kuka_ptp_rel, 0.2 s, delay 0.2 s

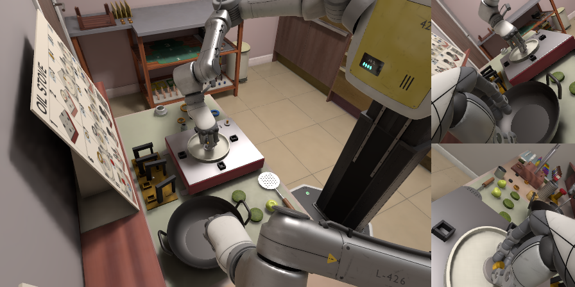R joints 48 66 -65 111 99 -51 -49, 535 -232 86, 0 -2 -100, -4 100 -2, 7, tips 17 38 134, 25 62 135, 7 60 135, -11 45 62. L joints 55 48 -51 86 110 -62 -57, 666 141 158, 0 -20 -98, 1 98 -20, 26, tips 15 -30 134, 25 -71 135, 7 -72 135, -11 -43 71. Torso joints 794. Base. Camera 799 350 699, -32 -64 -69, -90 44 1

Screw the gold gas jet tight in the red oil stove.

R: PTP_REL {A1 -11.02, A2 -3.56, A3 7.91, A4 4.34, A5 -26.83, A6 -6.68, A7 32.24}
R: GRIP(0.0)
R: SET_index({index_x -0.2, index_y -1.1, index_z -0.5})
R: SET_ring({ring_x -0.5, ring_y 1.1, ring_z -0.6})
L: PTP_REL {A1 -0.05, A2 0.01, A3 0.03, A4 -0.05, A5 0.04, A6 -0.01, A7 -0.11}
L: GRIP(26.1)
